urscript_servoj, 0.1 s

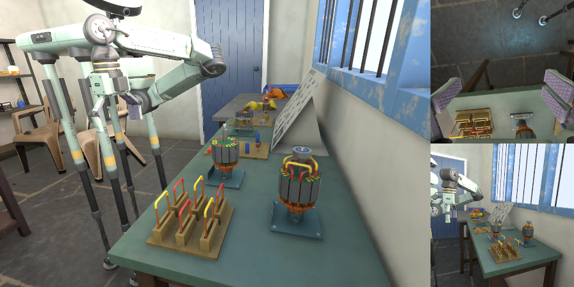R joints -8 112 62 121 57 101 59, 395 -298 172, 0 0 -100, 0 100 0, 120. Torso joints 584. Base. Camera 902 -733 341, -40 84 -37, 91 41 -5
servoj([-0.1430, 1.9477, 1.0818, 2.1137, 0.9896, 1.7551, 1.0212])
rq_move(0)
set_torso([0.584])
set_base([0.000, 0.000, 0.0000])

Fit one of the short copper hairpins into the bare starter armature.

set_base([0.036, -0.008, 0.0000])
